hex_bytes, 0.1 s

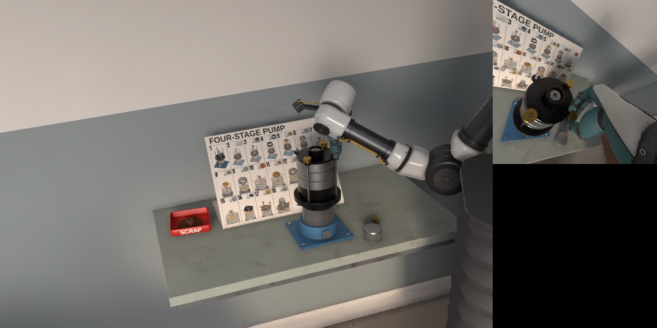R 197 602 1308, -1 100 0, 23 0 97, 13, tips 13 32 124, 24 61 125, 6 59 124, -10 42 56, -22 42 51. Base. Camera 880, -4 43 90, 100 9 0

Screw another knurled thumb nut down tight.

80480280B7FF800756CDB7FE7DD80380281D80280081D803800800800800800800800800800
